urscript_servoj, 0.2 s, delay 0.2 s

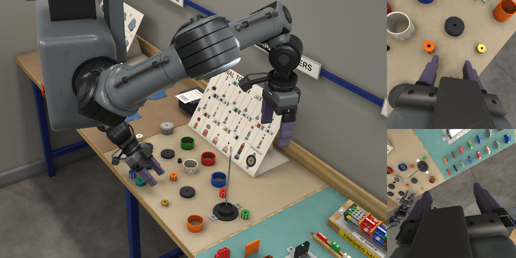R joints -34 137 45 112 -75 34 147, 446 -295 488, 0 0 -100, 0 -100 0, 94. L joints 31 51 -123 116 47 -34 38, 233 132 43, 55 -40 -73, -59 -81 0, 56. Torso joints 579. Base. Camera -47 -1212 1160, 24 80 -55, 96 -27 3
servoj([-0.5891, 2.3825, 0.7779, 1.9522, -1.3030, 0.5964, 2.5676]) # right
rq_move(0) # right
servoj([0.5363, 0.8988, -2.1408, 2.0285, 0.8126, -0.5973, 0.6714]) # left
rq_move(103) # left
set_torso([0.579])
set_base([0.000, 0.000, 0.0000])

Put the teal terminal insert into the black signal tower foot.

servoj([-0.5877, 2.3834, 0.7777, 1.9499, -1.3045, 0.5980, 2.5655]) # right
servoj([0.4290, 0.9739, -2.1227, 2.0943, 0.8944, -0.5343, 0.5494]) # left
set_base([0.000, 0.000, -0.0003])
